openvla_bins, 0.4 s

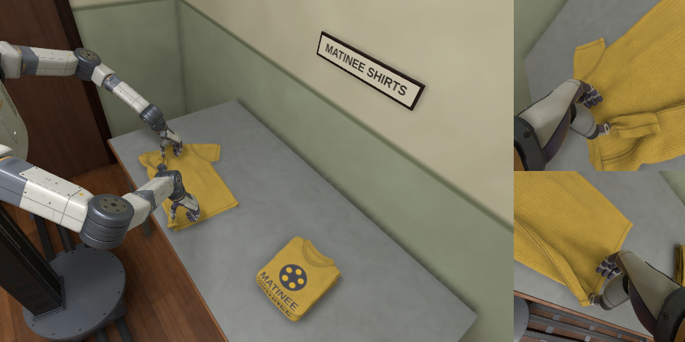R -287 168 1184, -38 77 52, 77 -5 64, 46, tips 15 17 124, 21 77 125, 3 78 126, -13 78 121, -28 80 109. L -394 -77 1417, -32 76 57, -80 11 -59, 46, tips 15 -16 124, 21 -78 125, 4 -77 125, -13 -78 122, -28 -80 109. Base. Camera 1026, 8 -70 -71

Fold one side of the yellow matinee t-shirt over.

126 121 117 145 150 110 138 128 126 128 128 130 128 128 130 128 128 130 128 128 130 128 126 120 117 139 143 116 137 128 129 128 128 126 128 128 126 128 128 126 128 128 126 128 128 128 128
